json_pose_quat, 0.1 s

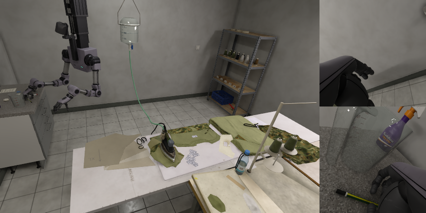R 522 -366 862, 0 0 -100, 93 -37 0, 8, tips 16 30 108, 22 63 110, 5 44 74, -11 41 66, -27 38 59. L 548 294 979, 30 3 -95, -93 24 -28, 96, tips 15 12 123, 26 -105 124, 5 -106 125, -16 -106 122, -40 -102 103. Base. Camera 1335 1749 1890, -77 -40 -50, -50 86 7
{"right": {"position": [0.522, -0.366, 0.862], "rotation": [0.000, -0.828, -0.561, 0.001], "gripper": 0.008, "thumb": [0.016, 0.030, 0.108], "index": [0.022, 0.063, 0.110], "middle": [0.005, 0.044, 0.074], "ring": [-0.011, 0.041, 0.066], "little": [-0.027, 0.038, 0.059]}, "left": {"position": [0.548, 0.294, 0.979], "rotation": [0.128, -0.612, 0.776, -0.080], "gripper": 0.096, "thumb": [0.015, 0.012, 0.123], "index": [0.026, -0.105, 0.124], "middle": [0.005, -0.106, 0.125], "ring": [-0.016, -0.106, 0.122], "little": [-0.040, -0.102, 0.103]}, "base": [0.000, 0.000, 0.000]}

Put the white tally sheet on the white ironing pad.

{"right": {"position": [0.522, -0.365, 0.905], "gripper": 0.009, "thumb": [0.015, 0.030, 0.108], "index": [0.023, 0.063, 0.110], "ring": [-0.012, 0.041, 0.066], "little": [-0.027, 0.037, 0.059]}}
